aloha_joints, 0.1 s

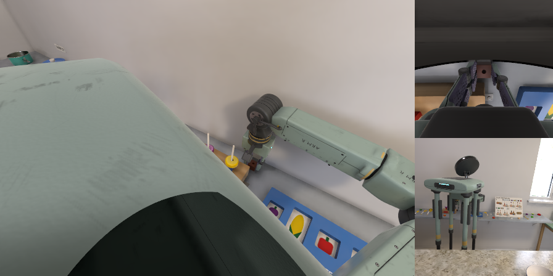R joints 14 92 -87 117 -93 92 -98, 564 311 23, 11 3 -99, 34 -94 1, 27. Torso joints 618. Base. Camera 202 68 550, 40 59 -70, 83 -56 0
[0.250, 1.609, -1.513, 2.043, -1.624, 1.598, -1.702, 0.23, 0.618, 0.000, 0.000, 0.000]

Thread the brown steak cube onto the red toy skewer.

[0.250, 1.619, -1.499, 2.042, -1.610, 1.606, -1.703, 0.01, 0.618, 0.000, 0.000, 0.000]
